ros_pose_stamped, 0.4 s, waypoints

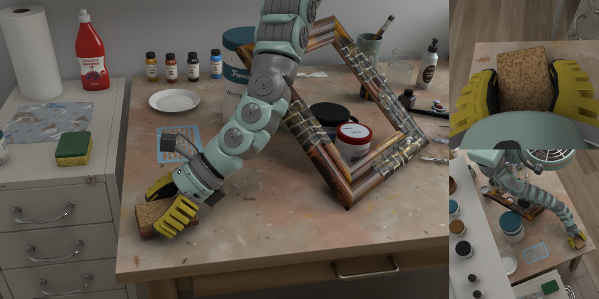R 319 528 33, 46 63 -63, 81 -59 0, 56. Camera -86 889 515, 49 -67 -55, -80 -59 0
pose: {position: {x: 0.3187, y: 0.5277, z: 0.0330}, orientation: {x: -0.804, y: -0.409, z: -0.384, w: 0.198}}
gripper: {position: 0.0564}

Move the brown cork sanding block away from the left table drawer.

pose: {position: {x: 0.3145, y: 0.4600, z: 0.0453}, orientation: {x: -0.853, y: -0.294, z: -0.406, w: 0.142}}
gripper: {position: 0.0444}
